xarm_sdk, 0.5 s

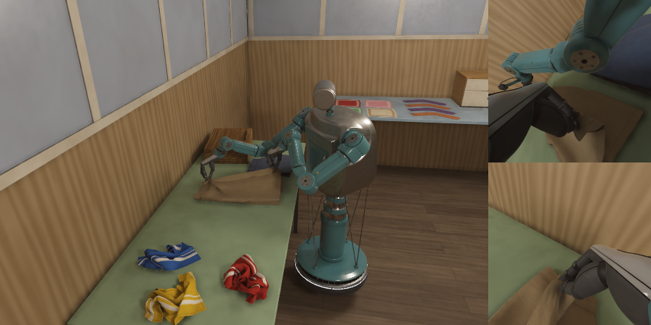R 733 -198 98, 18 38 -91, 90 -44 0, 0, tips 15 36 125, 22 49 125, 5 49 124. L 369 -94 144, 5 6 -100, -70 72 1, 0, tips 14 -36 125, 21 -49 125, 4 -51 126. Base. Camera 1138 1567 1040, -30 -85 -43, -94 35 -3
right.set_servo_cartesian([733.4, -198.1, 98.5, -179.8, -24.9, 64.1])
right.set_gripper_position(0)
right.move_thumb(14.8, 36.0, 124.6)
right.move_index(21.8, 49.2, 125.3)
right.move_middle(5.4, 49.5, 123.8)
left.set_servo_cartesian([368.7, -94.2, 144.1, 179.5, 4.8, -135.8])
left.set_gripper_position(0)
left.move_thumb(14.1, -35.9, 124.8)
left.move_index(21.0, -49.0, 125.2)
left.move_middle(4.3, -50.6, 125.6)
base.move(0.0, 0.0, 0.0)

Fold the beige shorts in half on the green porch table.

right.set_servo_cartesian([734.3, -197.1, 98.4, -179.8, -24.8, 64.1])
right.move_thumb(19.9, 75.8, 103.7)
right.move_index(17.3, 23.2, 110.6)
right.move_middle(5.0, 39.6, 118.1)
left.set_servo_cartesian([369.2, -93.0, 144.2, 179.5, 4.7, -135.8])
left.move_thumb(20.3, -76.4, 103.5)
left.move_index(18.0, -23.9, 111.1)
left.move_middle(5.1, -36.8, 117.6)
base.move(-9.2, -15.4, 0.2)
